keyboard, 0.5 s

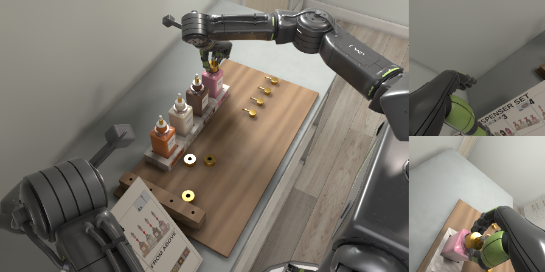R 18 762 894, 0 100 0, 56 0 83, 28, tips 14 25 124, 24 67 125, 7 70 125, -10 43 56, -22 42 51. L -216 509 243, 0 100 0, 86 0 -51, 96, tips 15 12 123, 21 -106 124, 4 -106 125, -13 -107 122, -28 -104 102. Base. Camera 920, -1 78 63, 100 1 0

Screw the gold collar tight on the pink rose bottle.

R> r2 q4 z20 thumb -1 -15 1 index 1 13 1 middle 0 10 1 ring 0 -1 4 little -1 0 3
